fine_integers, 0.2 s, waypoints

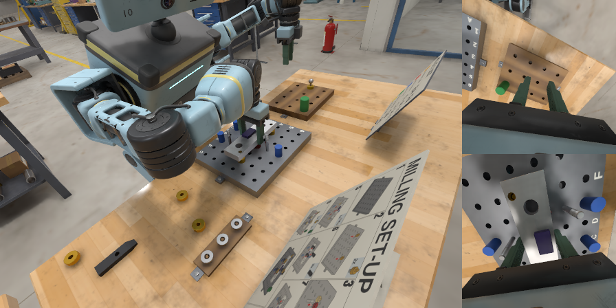R 393 -17 60, -1 1 -100, -98 19 2, 58. L 379 343 168, -1 0 -100, -2 100 0, 34. Base. Camera 691 -524 508, -46 60 -65, 85 50 -15
39301,-1740,6044,19907,-24227,-242,5767,37894,34309,16775,244,-31274,-15,3408,0,0,0

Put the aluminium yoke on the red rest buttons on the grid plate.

39217,-1684,6001,19914,-24224,-235,4641,37869,34311,16783,243,-31276,-15,3408,-8,7,1
